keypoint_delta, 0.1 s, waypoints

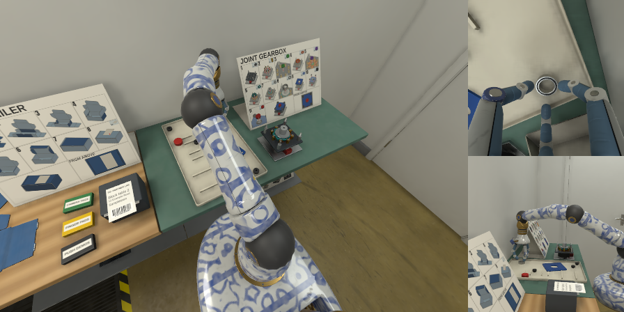R -87 572 670, 0 100 0, 52 0 85, 46, tips 0 -31 147, 27 15 147, -26 16 147. Base. Camera 612, 0 80 60, 100 0 0

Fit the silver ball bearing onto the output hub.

R501501500498500500498500500t500500500i500500500m500500500 B500500500
